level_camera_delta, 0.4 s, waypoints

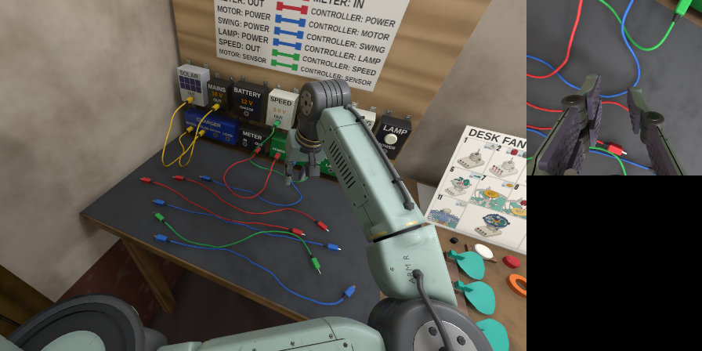R 118 412 458, -1 97 26, 100 -1 8, 26. Base. Camera 523, 5 68 73, 100 -8 0

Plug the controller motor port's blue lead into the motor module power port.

R382502492496449500500 B500500500
